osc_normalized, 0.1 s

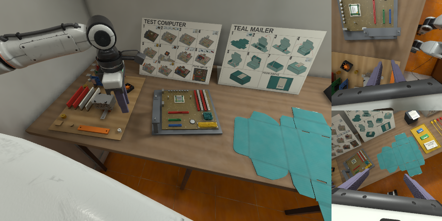R 369 -219 389, 42 3 -91, -34 -92 -19, 128. L 408 314 131, 0 0 -100, -85 -52 0, 33. Base. Camera 140 31 529, 59 26 -77, 40 -92 0

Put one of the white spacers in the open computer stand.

[0.000, 0.000, 0.000, 0.000, 0.000, 0.000, -1.00, -0.064, 0.034, -0.102, 0.001, -0.001, 0.023, 0.62, 0.000, 0.000, 0.000]
